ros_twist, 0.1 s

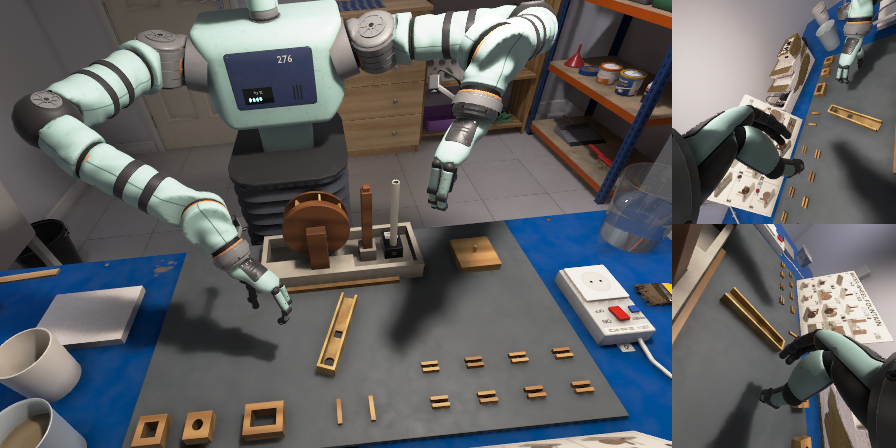R 523 -29 102, 14 -7 -99, 52 86 1, 50, tips 13 8 104, 17 70 105, 3 71 105. L 499 275 310, 0 0 -100, -82 58 0, 32, tips 12 -17 104, 18 -62 106, 4 -61 105. Base. Camera 933 106 650, -75 0 -66, 7 99 -7

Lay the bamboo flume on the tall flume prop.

right_twist: {linear: {x: 0.023, y: 0.277, z: -0.051}, angular: {x: -0.11, y: -0.18, z: 0.42}}
right_gripper: {position: 0.050}
right_thumb: {thumb_x: 0.000, thumb_y: 0.000, thumb_z: 0.000}
right_index: {index_x: 0.000, index_y: 0.000, index_z: 0.000}
right_middle: {middle_x: 0.000, middle_y: 0.000, middle_z: 0.000}
left_twist: {linear: {x: 0.000, y: 0.000, z: 0.000}, angular: {x: 0.00, y: 0.00, z: 0.00}}
left_gripper: {position: 0.033}
left_thumb: {thumb_x: 0.000, thumb_y: 0.000, thumb_z: 0.000}
left_index: {index_x: 0.000, index_y: 0.000, index_z: 0.000}
left_middle: {middle_x: 0.000, middle_y: 0.000, middle_z: 0.000}
cmd_vel: {linear: {x: 0.000, y: 0.000}, angular: {z: 0.00}}
